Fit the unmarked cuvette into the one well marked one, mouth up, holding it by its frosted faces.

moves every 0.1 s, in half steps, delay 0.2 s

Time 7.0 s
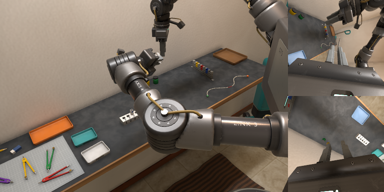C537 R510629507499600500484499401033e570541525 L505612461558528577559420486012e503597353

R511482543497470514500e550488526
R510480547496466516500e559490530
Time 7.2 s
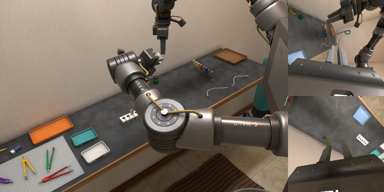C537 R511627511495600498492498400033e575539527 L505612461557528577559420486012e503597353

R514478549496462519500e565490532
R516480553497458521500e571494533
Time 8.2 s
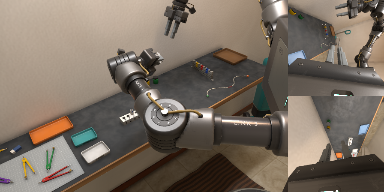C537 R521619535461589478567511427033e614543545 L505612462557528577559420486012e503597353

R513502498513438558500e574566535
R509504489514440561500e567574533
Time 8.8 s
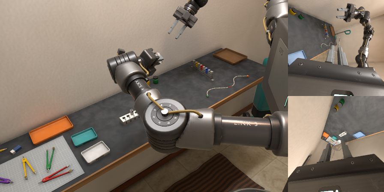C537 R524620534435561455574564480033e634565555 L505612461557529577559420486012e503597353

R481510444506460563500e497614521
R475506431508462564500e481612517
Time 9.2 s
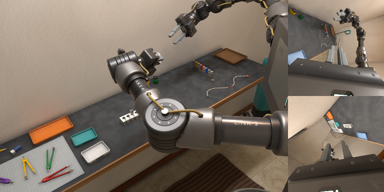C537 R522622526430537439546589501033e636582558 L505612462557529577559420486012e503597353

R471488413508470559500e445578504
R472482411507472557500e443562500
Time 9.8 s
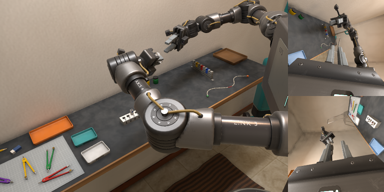C537 R513619501441502419483597515033e621606560 L505612462557529577559420486012e503597353

R492480441506484535500e448516491
R494482449504488530500e458512493
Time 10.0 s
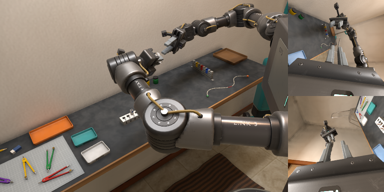C537 R511617493447495415467593516033e615610559 L505612462557529577559420486012e503597353

R497486457502490524500e467512493
R497490469502494517500e475504495
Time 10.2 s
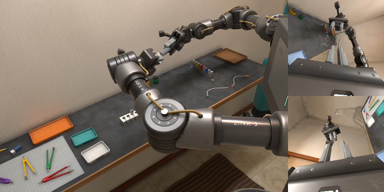C537 R510614487453491412454588515033e610611558 L505612461557529577559420486012e503597353

R499492481501496510500e488504498
R500496491502498505500e494500499
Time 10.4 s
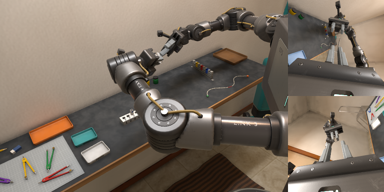C537 R510613482457488411446583515033e606612558 L505612461557529577559420486012e503597353

hold
hold
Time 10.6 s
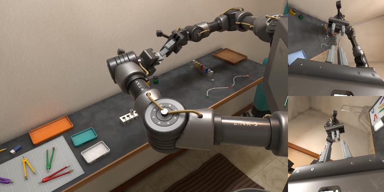C537 R509612480459486410442581514033e604613557 L505612461557529577559420486012e503597353

hold
hold
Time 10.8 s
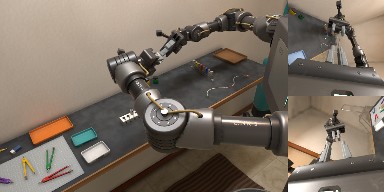C537 R509612480459486410442580514033e604613557 L505612462557529577559420486012e503597353

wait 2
R494498483
R486496464
R478492449
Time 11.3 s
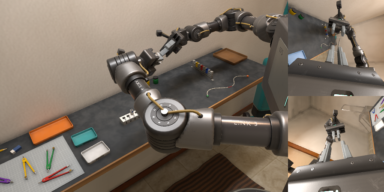C537 R509612480459486410442580514033e604613557 L505612462557529577559420486012e503597353

R476492448
R481492455
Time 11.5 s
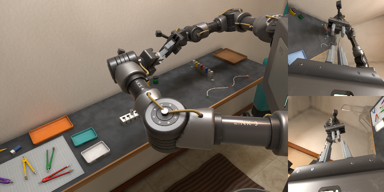C537 R508612477459486410442580514033e602613557 L505612462557529577559420486012e503597353

R486494467
R493496480
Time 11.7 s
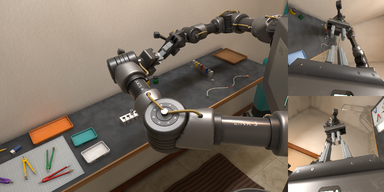C537 R506611471459486410442580514033e598615555 L505612461557529577559420486012e503597353

R494498485
hold
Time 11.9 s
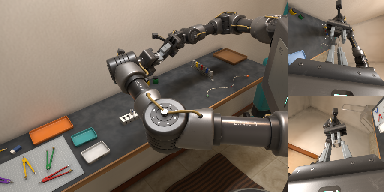C537 R504610468459486410441580514033e595616554 L505612461557528577559420486012e503597353

hold
hold
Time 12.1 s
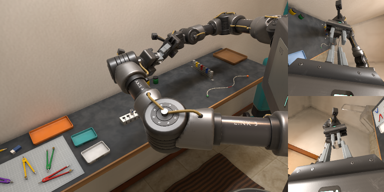C537 R504610467459486410442580514033e594616554 L505612462557529577559420486012e503597353

R502500501500500500476
hold
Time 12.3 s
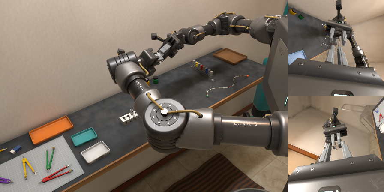C537 R503610466459486410442580514033e594616554 L505612461557528577559420486012e503597353

R500500500
hold
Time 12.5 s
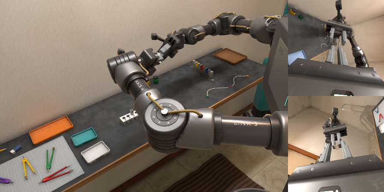C537 R503610466459486410442580514024e594616554 L505612462557529577559420486012e503597353

hold
hold
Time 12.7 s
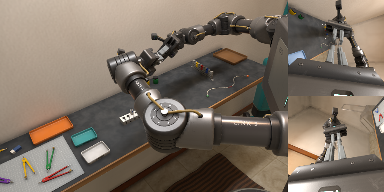C537 R503610466459486410442580514012e594616554 L505612462557529577559420486012e503597353

R500500500500500500496
hold
hold
L501500498500500500524
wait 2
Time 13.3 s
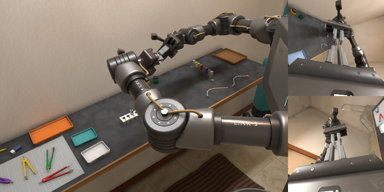C537 R503610466459486410442580514012e594616554 L505612462557529577559420486012e503597353

hold
hold
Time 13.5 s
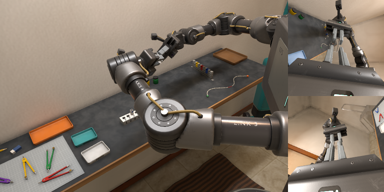C537 R503610466459486410442580514012e594616554 L505612461557529577559420486026e503597352

hold
R495502509502500501500 L492494489
R485506526506502501500 L478486465
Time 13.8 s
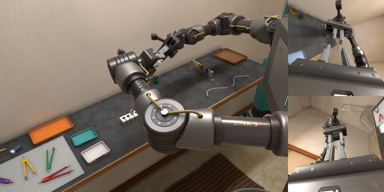C537 R503610466459486410442580514012e594616554 L505612461557529577559420486036e503597352

R469524526520504505500 L468482446
R449552508542508507500 L469480437
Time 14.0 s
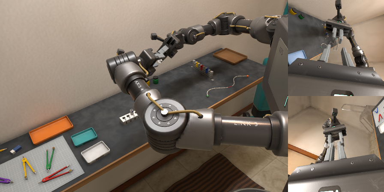C537 R503611468459487410441580515012e594616554 L504611460557529577559420486036e503597352

R436574483557512509500 L476482441
R429588467564516508500 L483484449e501482457
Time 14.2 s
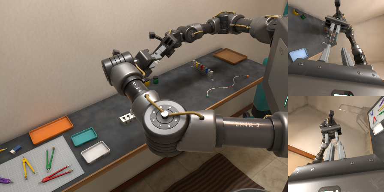C537 R499614470458494410440577523012e593615554 L501610454557529577559420486036e502595348

R429596458568516510500 L488486456
R430600454568514510500e412474460 L492490461
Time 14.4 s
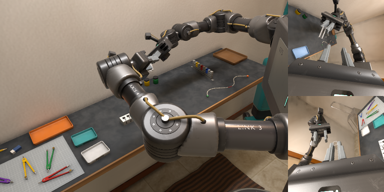C537 R492622468454510412439569540012e588612553 L498608448557529577559420486036e502594344

R432602450568514510500e407476450 L496492466
R432606450568516510500 L499492469
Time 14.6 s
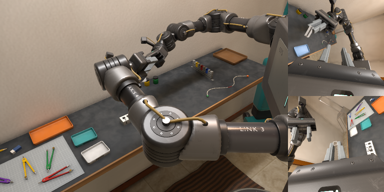C537 R485631464449528419440555557012e580610550 L497607444557529577559420486036e502592340

R435610452567516512500 L499492472
R443612454563514510500 L499494477
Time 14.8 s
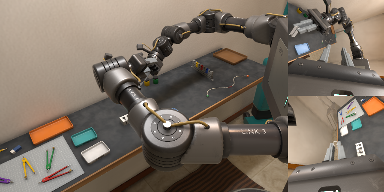C537 R478642459444544429441539571012e571608545 L497606441557529577559420486036e502592337

R458602465552512509500 L499496481
R473584478534510505500 L500496488
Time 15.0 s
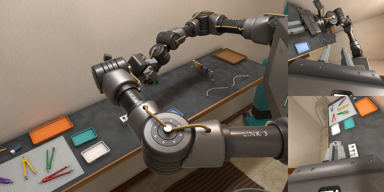C537 R472653455439556443443520580012e562608539 L497605438557529577559420486036e502591334

R488558489517506503500
R497528496
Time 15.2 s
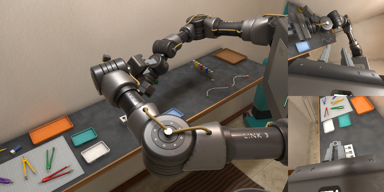C537 R468662451436563456446504584012e554609531 L496605436557528577559420486036e502591332

R500506500
hold
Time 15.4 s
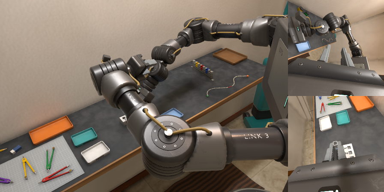C537 R467668450435565460447500585012e551612527 L496605436557528577559420486036e502591332

R501500498500500500500 L501500498
hold
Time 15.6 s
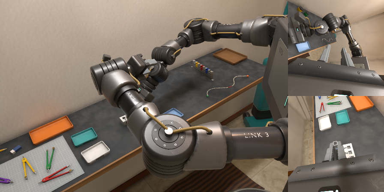C537 R467668451435564460447500585012e551612527 L496605437557529577559420486036e502591332

hold
hold
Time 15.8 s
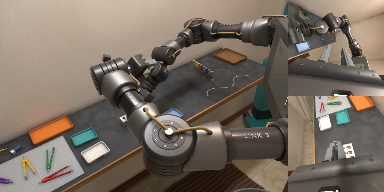C537 R467668450435565460447500585012e551612527 L496605436557529577559420486036e502591332

hold
R487504520
R475510541
R471518548
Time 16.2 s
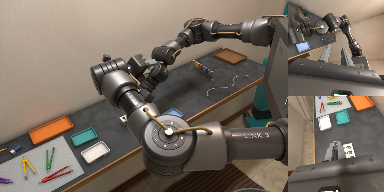C537 R467668450435564460447500585012e551612527 L497605436557529577559420486036e502591332

R476522544
R485520526
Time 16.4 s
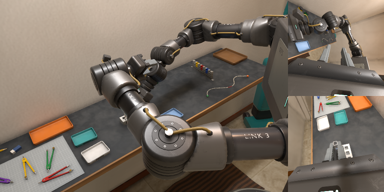C537 R464669454435565460447500585012e551612528 L497605436557529577559420486036e502591332

R493516512
hold
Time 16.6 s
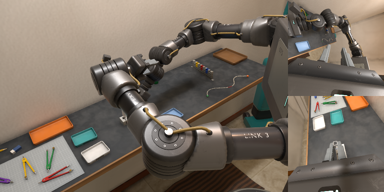C537 R461672459435565459447501585012e552614529 L496605437557529577559420486036e502591332

hold
hold
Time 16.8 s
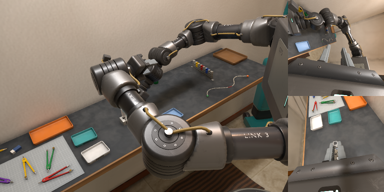C537 R461673460435565460447500585012e552614528 L496605436557529577559420486036e502591332

R500502500
R500506500
R500510500
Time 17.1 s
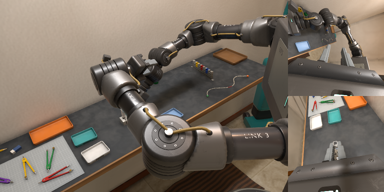C537 R461673460435564460447500585012e552614528 L497605436557529577559420486036e502591332

R501510498
R501510498
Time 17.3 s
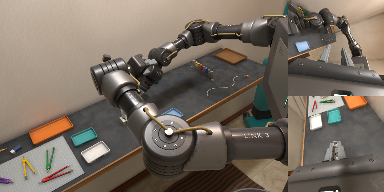C537 R461674460435564460447500585012e552615528 L497605436557529577559420486036e502591332

R500510500
R500512500
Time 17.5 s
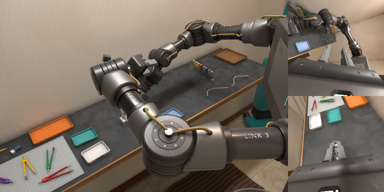C537 R461675460435564460447500585012e552615528 L497605436557529577559420486036e502591332

R502512501
R502510501
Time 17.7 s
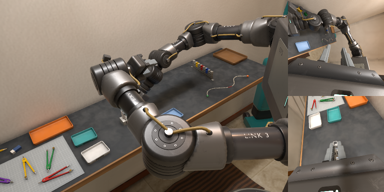C537 R461676460435564460447500585012e552616528 L497605436557529577559420486036e502591332

R500510500
R500510500
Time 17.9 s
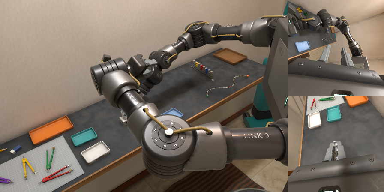C537 R461677460435565460447500585012e553617528 L497605436557529577559420486036e502591332

R500512500
hold
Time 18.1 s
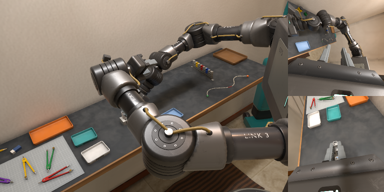C537 R461678460435564460447500585012e553618527 L497605436557529577559420486036e502591332

R500504500
hold
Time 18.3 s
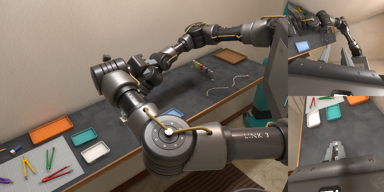C537 R461679460435564460447500585012e553618527 L497605436557529577559420486036e502591332

hold
R502502501500500500510
hold
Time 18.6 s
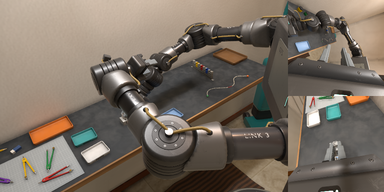C537 R461679460435564460447500585012e553618527 L497605436557529577559420486036e502591332

hold
hold
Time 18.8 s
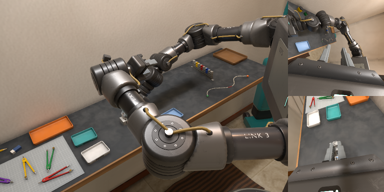C537 R461680460435564460447500585014e553618527 L497605436557529577559420486036e502591332

R503490502
R510474506e506476515
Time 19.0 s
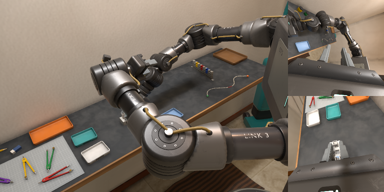C537 R461680460435564460447500585022e553619528 L496605436557529577559420486036e502591332

R522456514
R533442519
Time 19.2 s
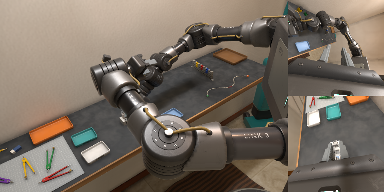C537 R462679461435564460447500585022e553618528 L496605436557529577559420486036e502591332

R539436524500500500518
R541436525
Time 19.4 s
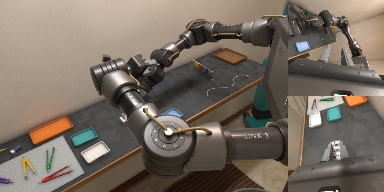C537 R464674462435564460447500585022e554615530 L496605436557528577559420486036e502591332

R539448524
R532460520
